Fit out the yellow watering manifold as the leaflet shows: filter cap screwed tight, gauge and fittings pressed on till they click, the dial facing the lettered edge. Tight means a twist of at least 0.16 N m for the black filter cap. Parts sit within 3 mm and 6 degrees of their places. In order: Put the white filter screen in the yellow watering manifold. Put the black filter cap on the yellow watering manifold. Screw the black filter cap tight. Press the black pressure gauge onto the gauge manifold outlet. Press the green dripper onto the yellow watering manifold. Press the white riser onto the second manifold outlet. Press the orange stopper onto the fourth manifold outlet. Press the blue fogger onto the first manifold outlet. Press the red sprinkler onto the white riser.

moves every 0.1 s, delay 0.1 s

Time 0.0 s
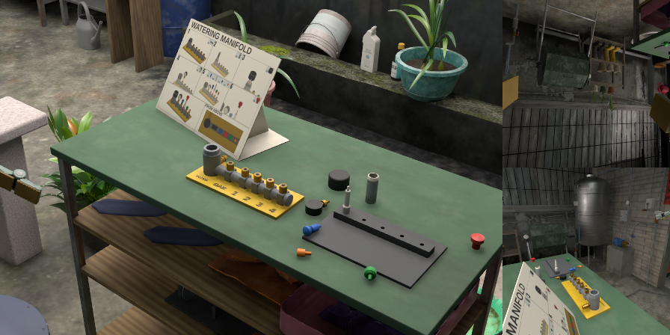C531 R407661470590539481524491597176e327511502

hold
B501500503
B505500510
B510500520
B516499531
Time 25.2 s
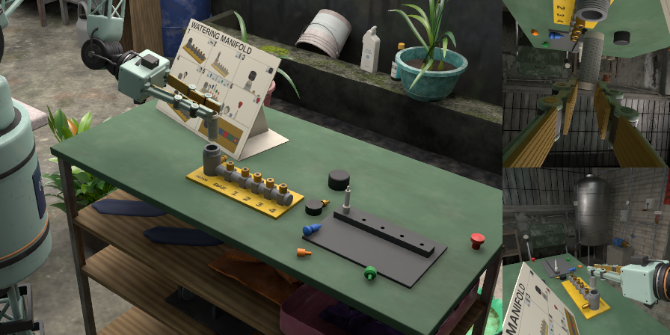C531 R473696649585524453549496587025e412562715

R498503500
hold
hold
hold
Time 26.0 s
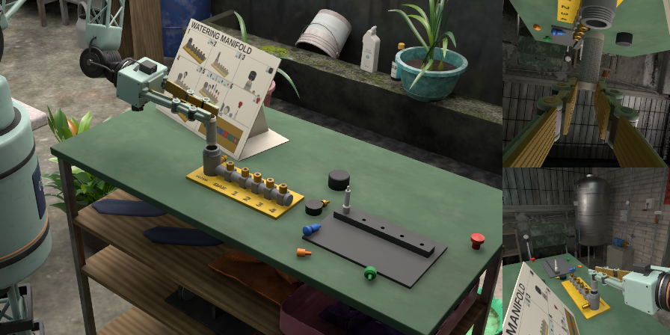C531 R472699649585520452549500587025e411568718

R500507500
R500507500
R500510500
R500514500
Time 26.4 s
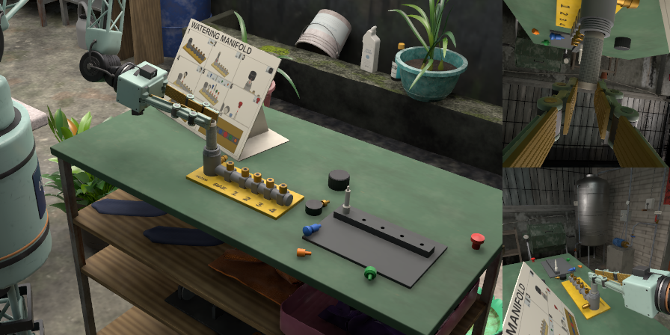C531 R472702649586521453548500588025e412571719

R500518500
R500521500
R500523500
R500522500
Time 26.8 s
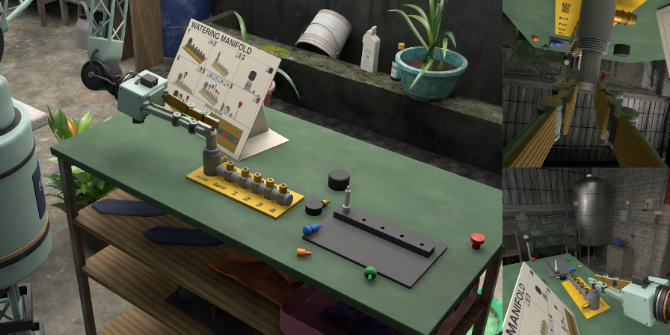C531 R472709649586521453548500588025e413579722

R500517500
R500511500
R500506500
R500504500
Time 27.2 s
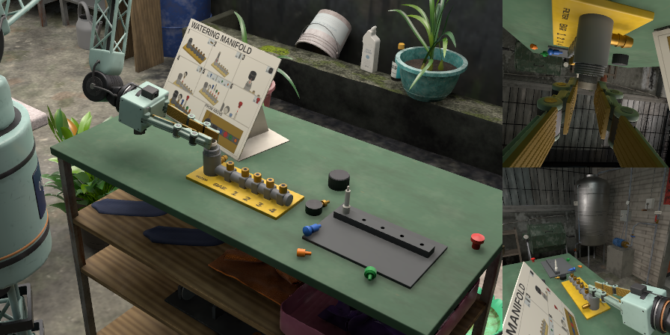C531 R472717649586521453548500588025e414587724

R500502500
hold
hold
R500500500500501500510
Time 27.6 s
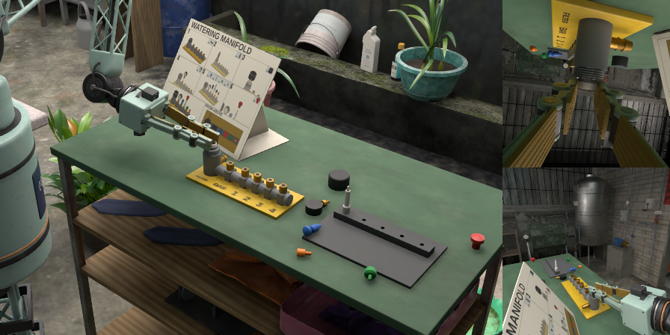C531 R472718649586521453548500588025e414588724

R500500500500501500505
hold
hold
R498498501
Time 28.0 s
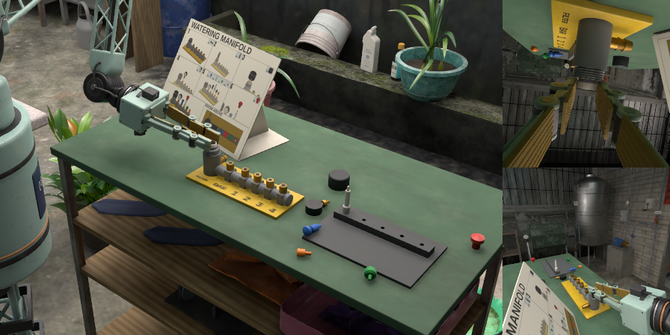C531 R472718649585521452549500587031e414588724

R495493503
R494487504502499502500
R497482504505499507500
R503482502509500511500
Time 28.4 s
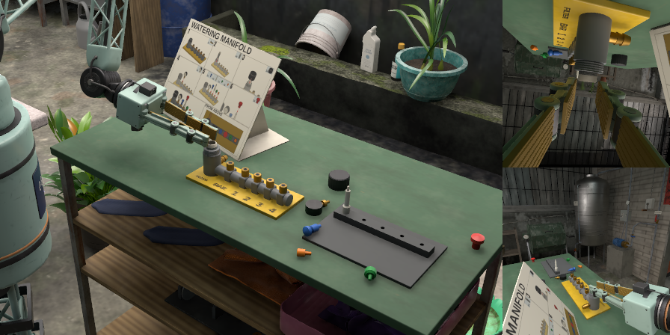C531 R470714651586524454548500588031e411584724

R509487500512501513500
R513493499513502514518
R516495498513502515500
R518496497514503514540
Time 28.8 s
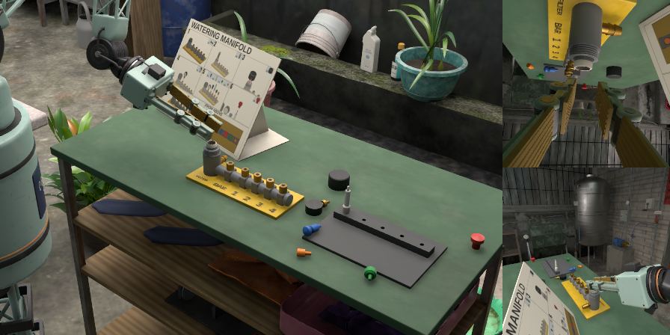C531 R474709651579545458549494587031e418559712

R521497496515503514500
R524497496516503514534
R527497496516503514500
R529498495516503513500
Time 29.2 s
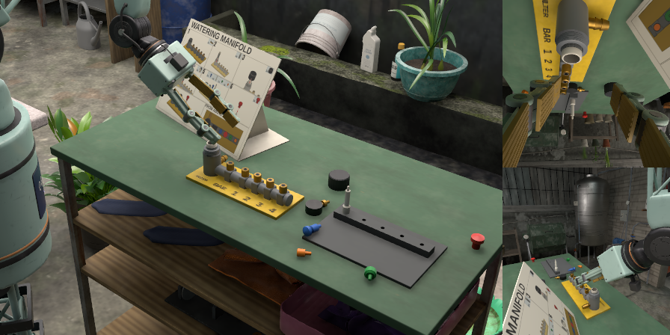C531 R482708649569564465554488583075e432537691

R533500494516502513500
R536500493516502512500
R538501493515501512500
R539501493514500511500
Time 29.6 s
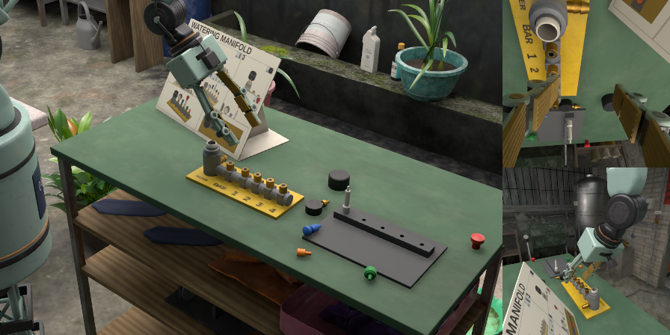C531 R497708647553582479561480576080e446522665

R543502492514498511500
R545503492513497511500
R548505491512495511500
R552505491512493511500
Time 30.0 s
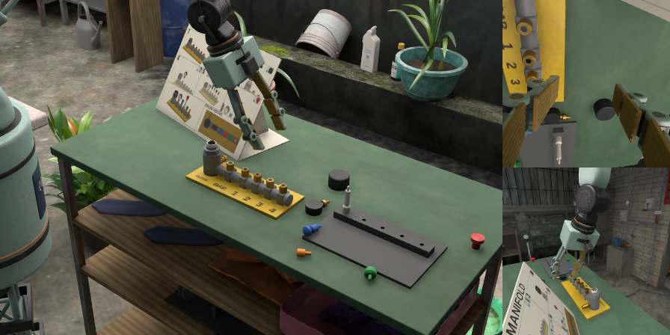C531 R511709644542590492563478574080e459517641

R553506489510492511500
R550506490507490510500
R547506492505489508500
R547506494502487508500
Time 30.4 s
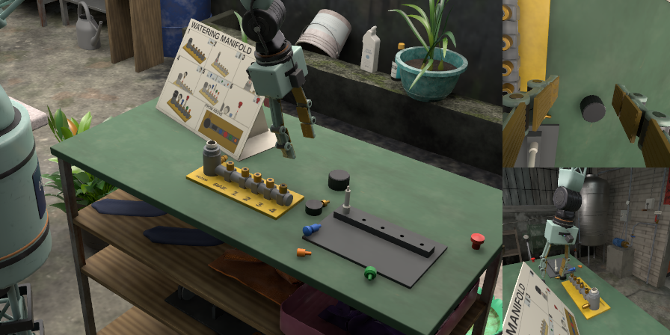C531 R533714639525596508557479579080e472520621

R548505497499485509500
R541509496497484509500
R532513493496485508500
R524513495494485506500
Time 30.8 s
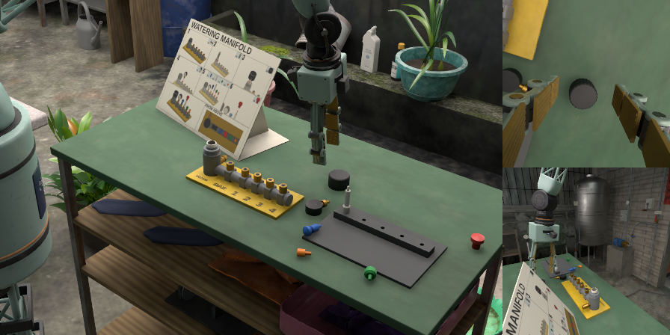C531 R550717636509599509542488590080e483530613

R520513496493487505500
R514514497494491504500
R509512497496495502500
R503509499
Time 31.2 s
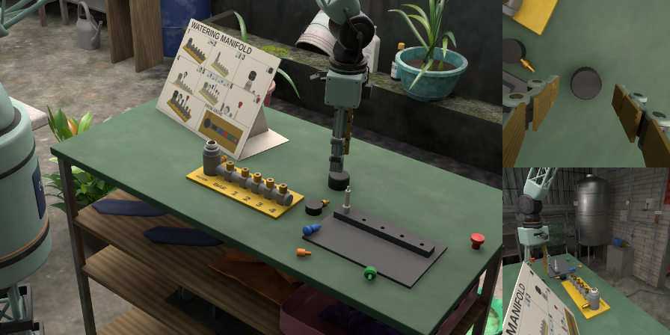C531 R557721635500600502528498596080e490541614

R501503500
hold
hold
hold
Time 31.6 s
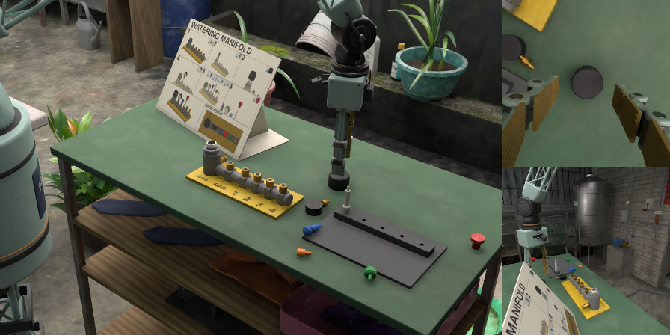C531 R558723634499600500527500596080e491543615

hold
R500505501500499500490
R500511501
R500519501
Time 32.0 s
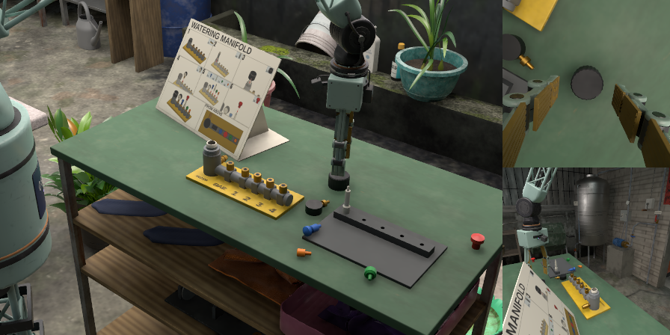C531 R558724635500600500526500597075e491544615

R499522501
R499521500500500499500
R499518500
R500512500
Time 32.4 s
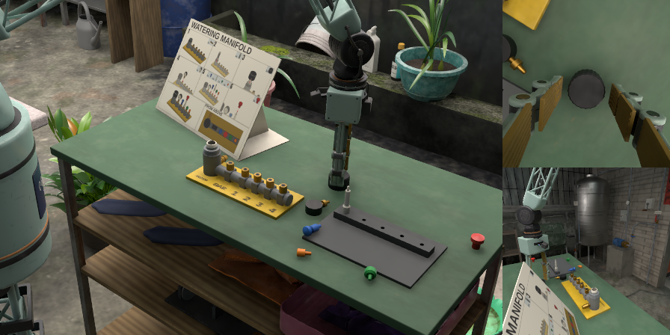C531 R558733635500600500526500597070e494550616

R500507500
R500503500
hold
hold
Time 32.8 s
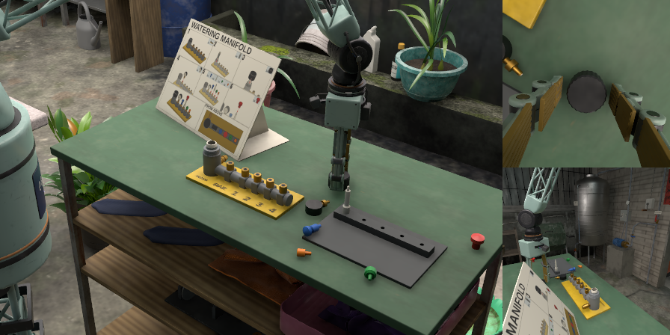C531 R558735635500600500526500597070e496552617

R500500500500500500460
R500500500500500500460
R500500500500500500460
R500500500500500500460
R500500500500500500460
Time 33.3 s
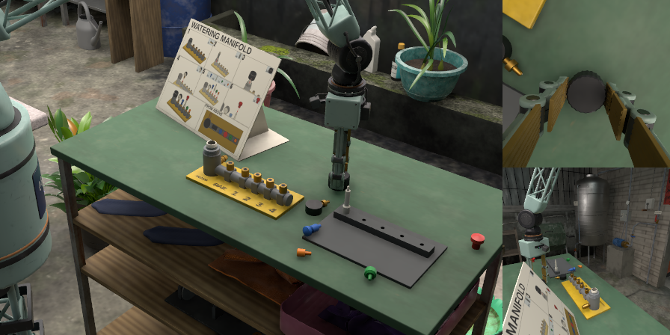C531 R558735635500600500526500597053e496552617

R500500500500500500490
R500500500500500500490
R500500500500500500490
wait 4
R500493500
R497485501500499500500
R485473503500496500500
